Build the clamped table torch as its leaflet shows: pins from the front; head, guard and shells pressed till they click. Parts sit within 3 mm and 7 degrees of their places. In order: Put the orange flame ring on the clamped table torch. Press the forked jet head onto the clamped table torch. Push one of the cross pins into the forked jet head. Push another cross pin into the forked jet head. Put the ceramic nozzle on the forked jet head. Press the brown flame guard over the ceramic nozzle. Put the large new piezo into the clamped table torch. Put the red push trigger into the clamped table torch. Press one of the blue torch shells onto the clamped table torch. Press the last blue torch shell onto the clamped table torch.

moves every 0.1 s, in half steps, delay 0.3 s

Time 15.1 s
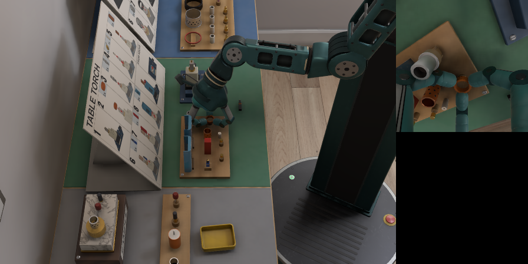C553 R504802483500600500586500550021t500482636i517510635m483510635e584739481

hold
hold
R500472500
R499442506500500502500
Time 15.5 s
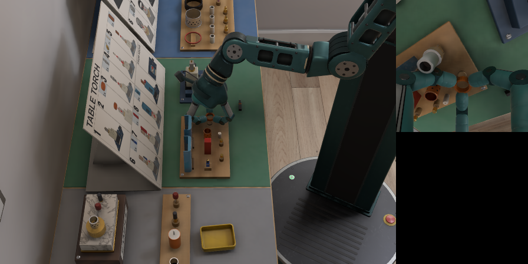C553 R504801483500600500586500550021t500482636i517510635m483510635e584739481

R490424525501500514500
R484422548504500526500
R478432568507500532500
R473446583506500528500
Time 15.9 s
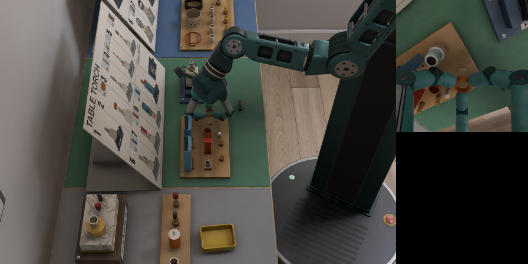C553 R503793484498600500586501550021t500482636i517510635m483510635e585739482

R464460588500500500500
R459468586493500470500
R463480580493500468500
R472492565496500482500
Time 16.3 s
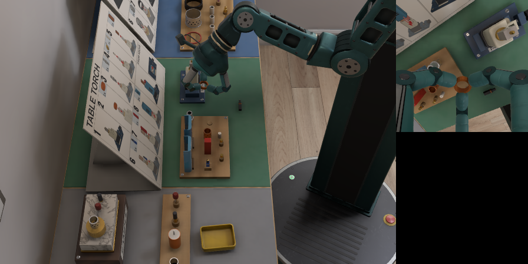C553 R498779499479598503585516551021t500482636i517510635m483510635e582738486

R487502537
R499502512
R504502498
hold
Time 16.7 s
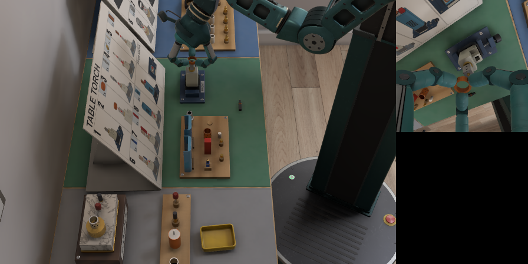C553 R490776515497600499586503551021t500482636i517510635m483510635e567730496

hold
hold
hold
R502500500
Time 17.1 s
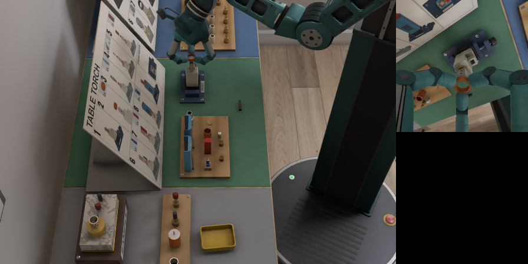C553 R491776515496600499586503551021t500482636i517510635m483510635e567730496

hold
hold
R502500500t500502498i496499499m504499499
hold
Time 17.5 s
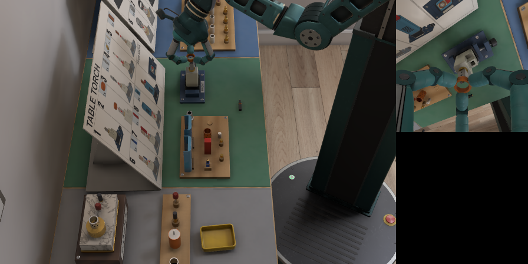C553 R491776515497600499586503551021t500482636i517510635m483510635e567730496

R500500500
hold
R500500500502500498500
R500504500504500496500i496499498m505499498
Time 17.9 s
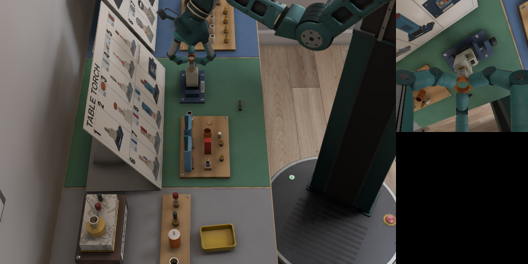C553 R491777515497600499586503551021t500482635i517510636m483510636e567730496

R500510498502500496500i496499498m505499498
R500512498i495499498m505499498
R500512500500500498500t500501500i495499498m504499498
R500512500i495499498m504499498
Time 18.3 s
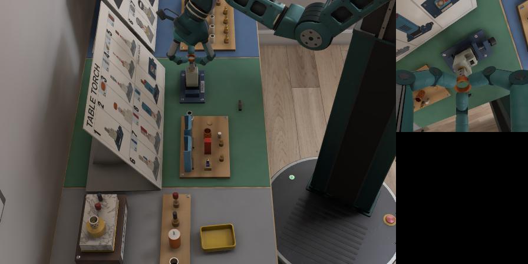C553 R491777515498600501586501551021t500482635i517510636m483510636e567730496

R500508500i495499498m505499498
R500504500t500502499i496499498m504499498
Ri496499498m504499498
Ri496499498m504499498
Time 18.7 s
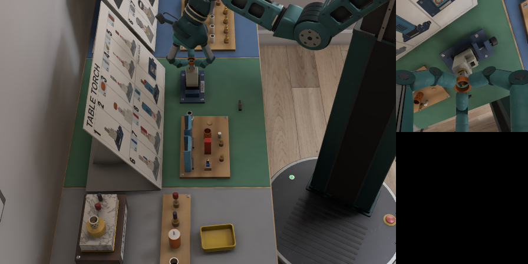C553 R491780515500600501586500550021t500482636i516510636m483510636e566730496

Ri496499498m505499498
Ri496499498m505499498
Ri496499498m505499498
Ri496499498m505499498
R498500500i496499498m505499498
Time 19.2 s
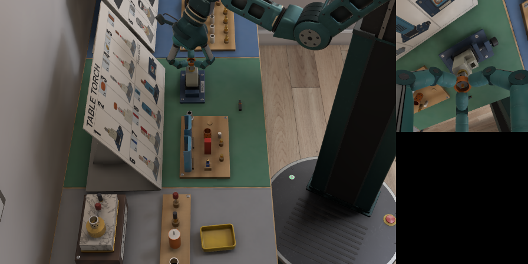C553 R491780515500600501586500551021t500482636i516510636m483510636e566730496

Ri496499498m505499498
Ri495499498m505499498
Ri495499498m505499497
Ri495499498m505499497
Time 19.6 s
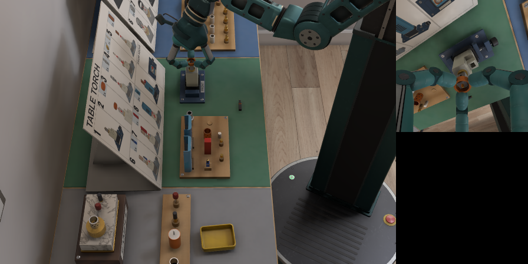C553 R491780515500600501586500551021t500482636i516510636m483510636e566730496

R500508500i495499497m505499497
R500516500i495499498m505499498
R500520500i495499498m505499498
R500520500i496499498m505499498
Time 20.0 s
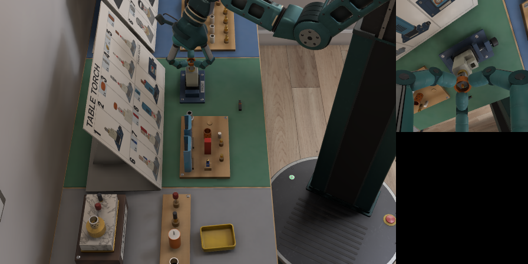C553 R491781515500600501586500551021t500482636i516509636m483510636e566730496

R500520500i495499498m505499498
R500518500i495499497m505499497
R500512498t500501499i495499497m505499497
Ri495499498m505499498
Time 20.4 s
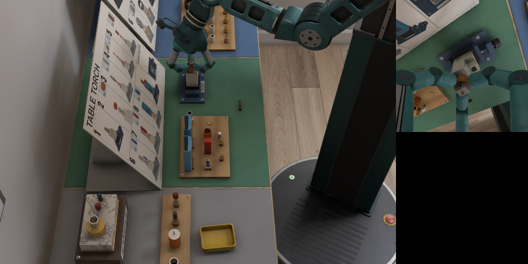C553 R491785515500600501586500551021t500482636i516509636m483510636e566730496

Ri496499498m504499498
R498500500i496499498m505499498
Ri495499498m505499498
Ri495499498m505499498
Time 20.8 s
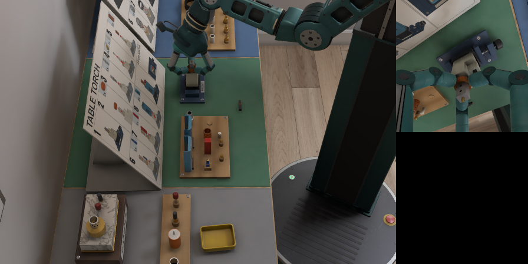C553 R491786515500600501586500551021t500482636i516509636m483510636e567730496

Ri496499499m503499499
Rt500501500i499500500m501500500
Rt500499500i501500500m499500500
Rt500498500
Rt500497500i502501499m499501499
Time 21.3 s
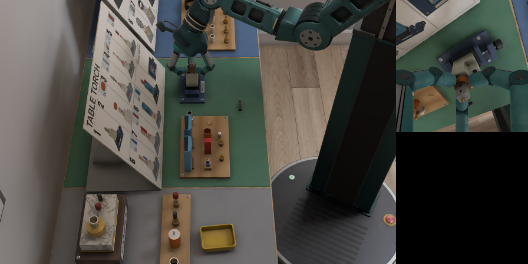C553 R491786515500600501586500551021t500482635i516509636m483510636e566730496

Rt500497500i502501499m498501499
Rt500496500i504502500m496502500
hold
Rt500497500
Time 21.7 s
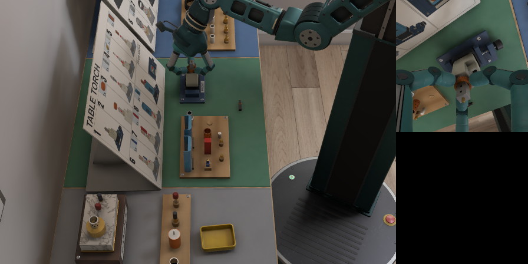C553 R491786515500600501586500551025t500480636i518510636m482511636e566730496

hold
R502498500
R502492500t500499501
R500482500
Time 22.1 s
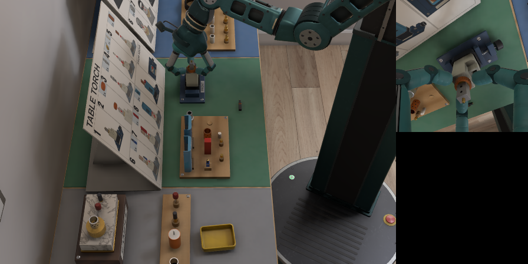C553 R491786515500600501586500551033t500475636i521512636m478513636e566730496

R500470500
R500462500
R500460500
R500462500
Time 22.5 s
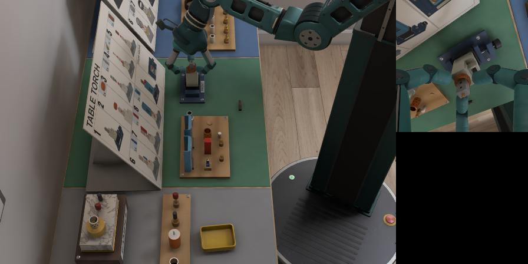C553 R491783515500600501586500551034t500475636i521512636m478513636e566730496

R500476500
hold
hold
hold
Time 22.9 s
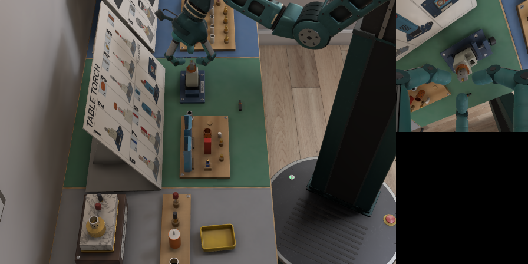C553 R491775515499600501586500550034t500475637i521512636m478513636e566729496

Rt500498502i503501503m498501503
Rt500486511i513508511m487507511
Rt500465518i532518518m469518518
Rt500455514i542524514m458524514
Rt500456505i538522506m462522506
Rt500472499i524514499m475514499
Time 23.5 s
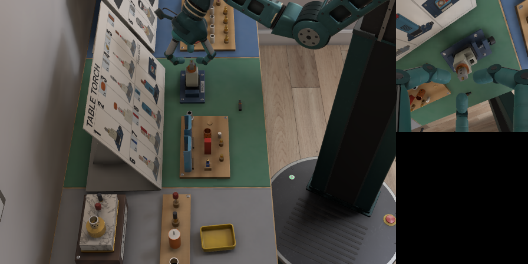C553 R491775515500600501586500551049t500467643i528516643m472516643e566729496

Rt500486498
hold
hold
R500492496t500510500i496498500m505497500
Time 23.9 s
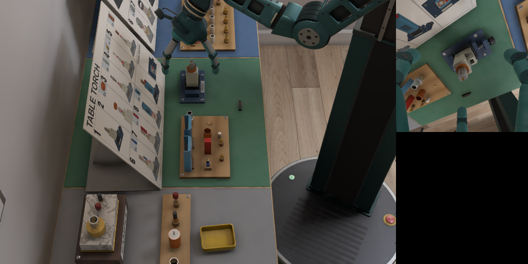C553 R491775515500600501586500551147t500418653i570541654m429541653e566729496

R499486492t500514500i491495500m510494500
R501486484i491495499
R500490478500500502500t500507499i492495499m508495499
R501492470502498504500t500504499i491495499m509495499
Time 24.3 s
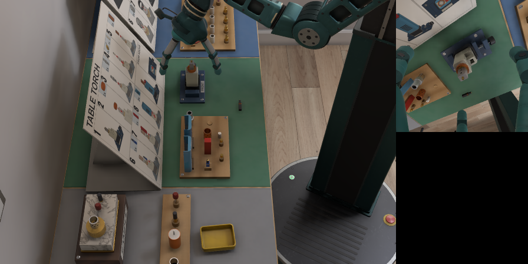C553 R491774514500600501586500551144t500421653i570540653m430541653e565729496

R501492464503496508500t500504500i490494500m509495500
R501496462503494516500t500505500i490494500m510494500
R501498464504494522500t500507500i489494500m510494500
R503498466504494524500t500508500i490494500m510494500
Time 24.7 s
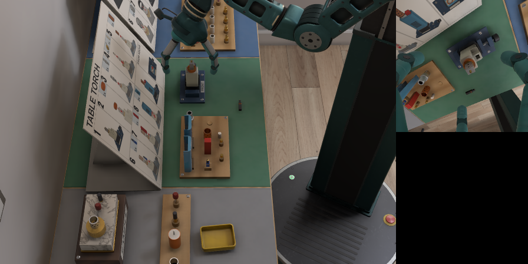C553 R491772508496600502586502552116t500432652i557533652m443533652e568731493

R503496466504494522500t500508500i490494500m510494500
R500498460503492516500t500508500i489494500m510494500
R498500454501490506500t500508500i490494500m510494500
R498500454497492494500t500508500i490494500m510494500
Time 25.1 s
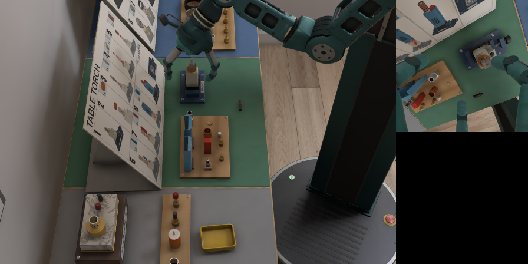C553 R491771501482598504582513555095t500440652i546527652m453527653e577736488

R496504460496492482500t500509500i490494500m511494500
R495506466496492476500t500512500i490494500m511494500
R495506470496494476500t500512500i490494500m511494500
R497514468496496478500t500512500i490494500m511494500
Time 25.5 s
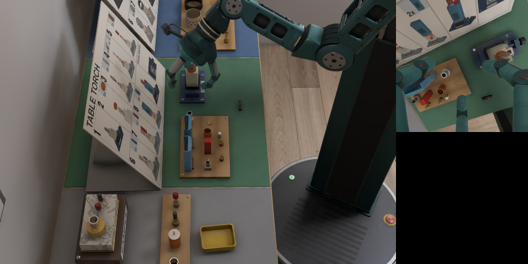C553 R491771492480598503579514560071t500450652i535520653m465520653e576736485

R499522464498496482500t500512500i496497500m505497500
R499530470499496490500t500512500i495497500m505497500
R500534478t500512500
R501536488t500503499i493496498m508496498
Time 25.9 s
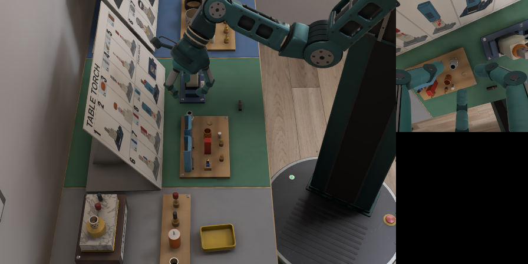C553 R490774485497600500577502563043t500464652i523513653m477513653e568733484

R501534494t500513494i480488489m520488489
R500528498t500503500i499500500m500500499
R500522500t500510497i491495496m509495495
R500516500t500495503i510506505m489506505
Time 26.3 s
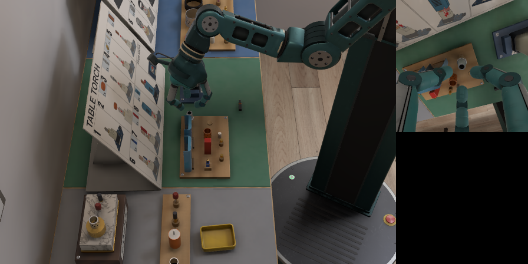C553 R490781481500600500576500564027t500475652i518510652m483510652e568733483

R500510500t500497502i507504503
R500504500
hold
hold
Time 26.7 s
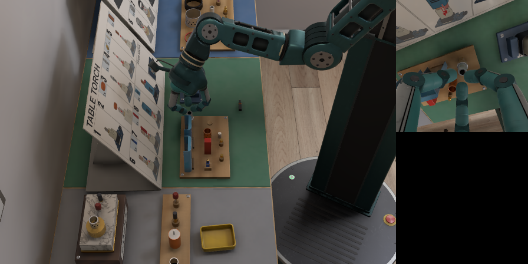C553 R490786481500600500576500564015t500481651i513507650m488507649e569733483

R500512502
R500526502500498500500
R500530502
R500524500500500500500
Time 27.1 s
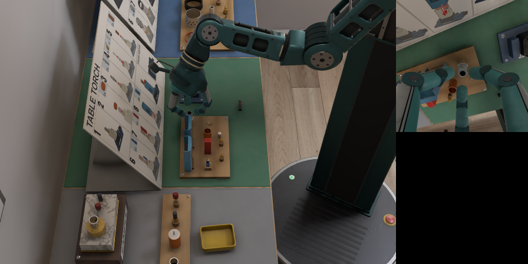C553 R490786481500600500576500564027t500478652i518511652m481511652e569733483

R500518500
R500512500
R500506500
hold
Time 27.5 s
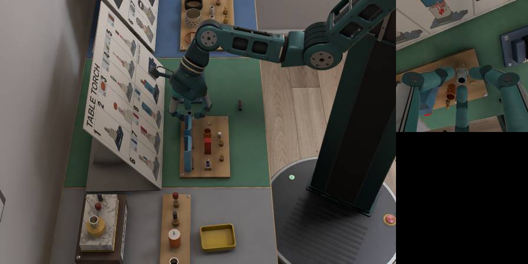C553 R490792481500600500576500565027t500478653i519511652m481511652e569733483

hold
hold
Rt500505500i496498500m503498500
hold
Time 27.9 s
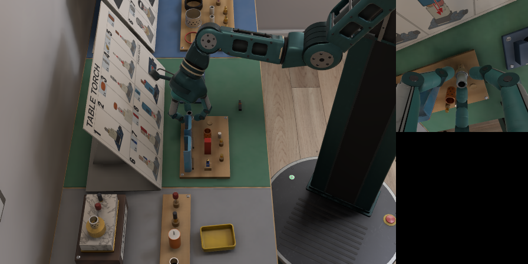C553 R490793481500600500576500565027t500478653i519511652m481511652e569733483

Rt500505500
Rt500505500i496498500m504498500
Rt500505500i496498500
Rt500505500i496498500m503498500
Rt500501500i496498500m504498500
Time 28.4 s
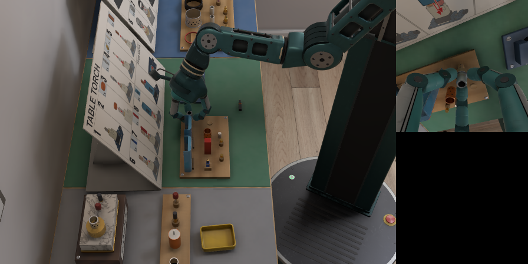C553 R490793481500600500576500565018t500484653i515509652m484509652e569733483

Rt500505497i494497497m506497497
Rt500515491i482490488m518490488
Rt500524485i472484478m528484479
R500496500t500526484i470483475m530483476
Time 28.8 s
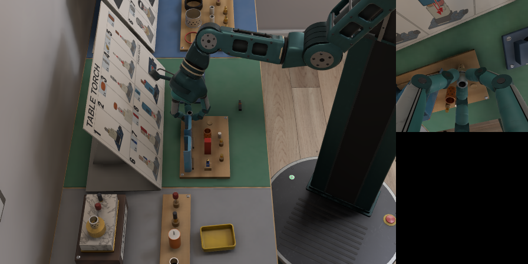C553 R490793481500600500576500565013t500486653i512507653m486508653e569733483

R500490500t500525485
R500484500t500524485i471483477
R500478500
R500472500
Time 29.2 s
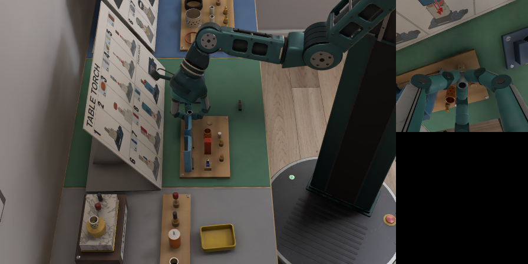C553 R490792481500600500576500565009t500488651i511506651m488507651e569733483

R500468500
R500474500
hold
R500496500
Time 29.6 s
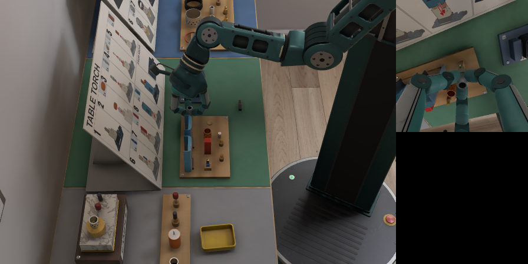C553 R490786481500600500576500565009t500488651i511506651m488507651e569733483

hold
hold
R501482512
R500462526500500504500
R502450546502500518500
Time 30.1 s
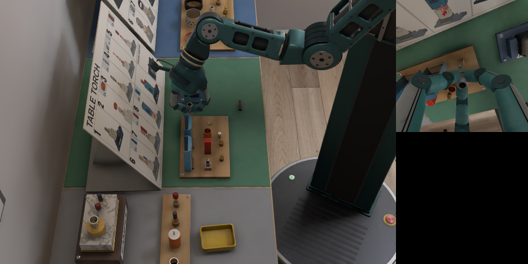C553 R490785481500600500576500565009t500488651i511506651m488507651e569733483

R506450564505500530500
R509448578506500526500
R505446582505502510500
R499452580501502484500
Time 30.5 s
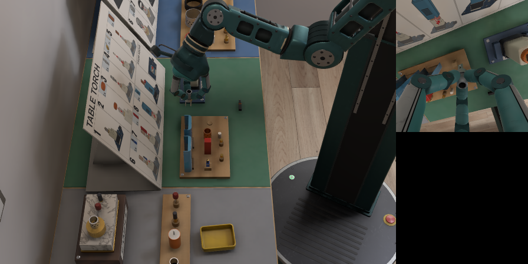C553 R490776490488599501576508565009t500488651i511506651m488507651e573735486

R495460575497500464500
R496472567495500468500
R499484556497502484500
R503494534
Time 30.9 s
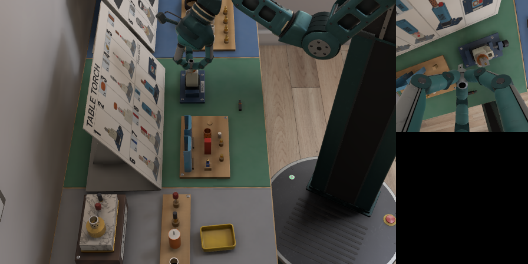C553 R491766507495600502576502565009t500488651i511506651m488507651e565730494

R505500512
hold
hold
hold
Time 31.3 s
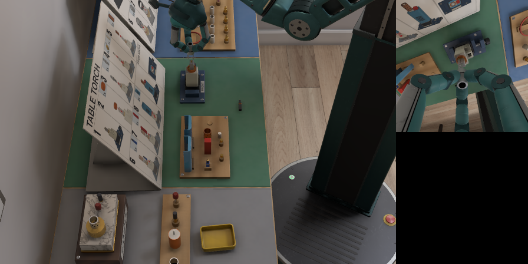C553 R491764515502600500577498564009t500488651i511506651m488507651e561725499

R498502500
hold
hold
hold
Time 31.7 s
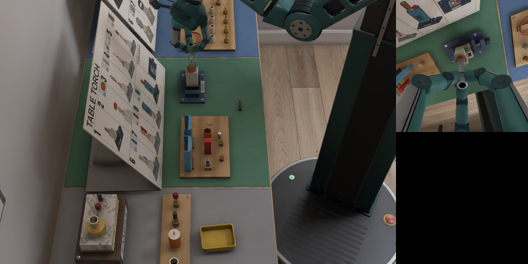C553 R491764515502600501577498564009t500488651i511506651m488507651e561725499

R502500498
hold
hold
hold
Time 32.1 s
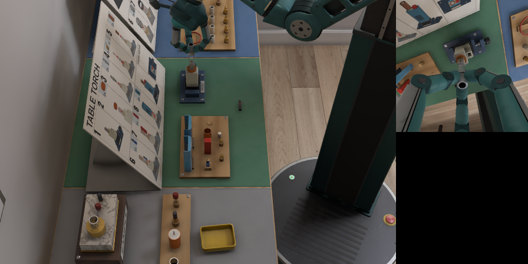C553 R491764515502600501577498564009t500488651i511506651m488507651e561726499

hold
R502502500
R500506500
R500510500
R500512500502500500500
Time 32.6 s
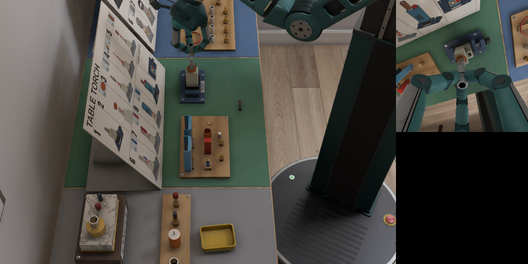C553 R491764515502600501577498564009t500488651i511506651m488507651e561726499

R500514500
R500514500
hold
hold
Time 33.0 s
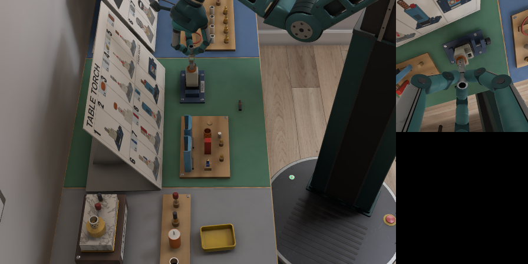C553 R491767515502600502577497564009t500488651i511506651m488507651e561726498

hold
hold
hold
R498500498
hold
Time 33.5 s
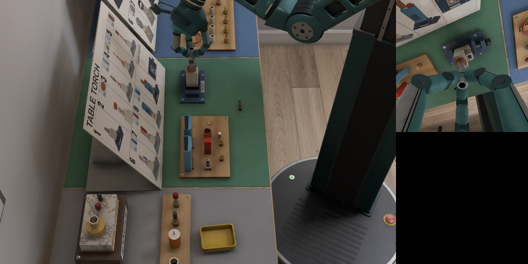C553 R491768515502600502577497564009t500488651i511506651m488507651e562726498

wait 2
R500506500
R500514500
R500518500
R500516500
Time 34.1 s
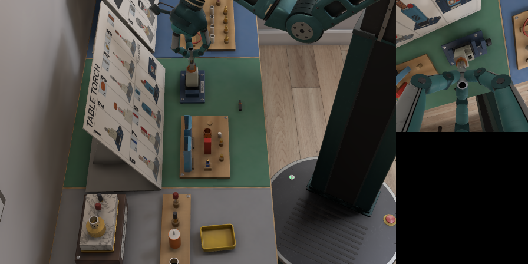C553 R491768515502600502577497564009t500488651i511506651m488507651e562726498

R500516500
R500522500
R500526500
R500528500
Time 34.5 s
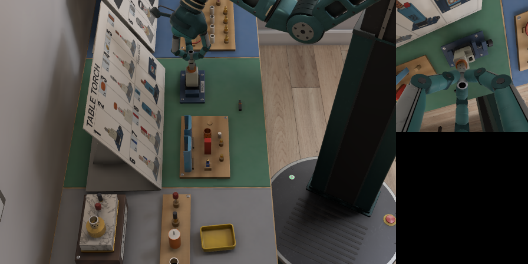C553 R491771515502600502577498564009t500488651i511506651m488507651e562727498

R498522500
hold
hold
R498512500
